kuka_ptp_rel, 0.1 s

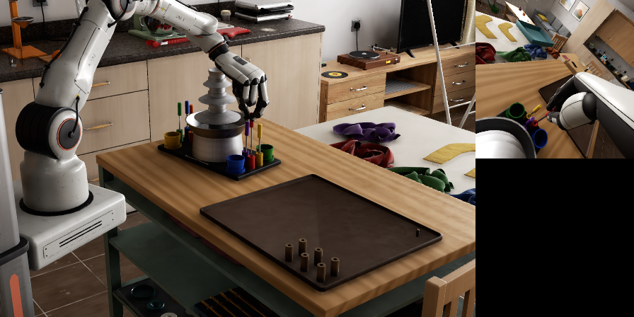R joints -3 36 79 -68 82 81, 728 -120 1061, 1 -7 -100, 11 -99 7, 1, tips 22 56 177, 34 76 178, 9 79 178, -14 61 80, -31 59 72. Torso joints 595. Base. Camera -938 -1165 1703, 78 51 -37, 55 -84 0

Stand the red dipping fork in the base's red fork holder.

PTP_REL {A1 -0.01, A2 0.19, A3 0.01, A4 0.01, A5 -0.17, A6 0.22}
GRIP(0.0)
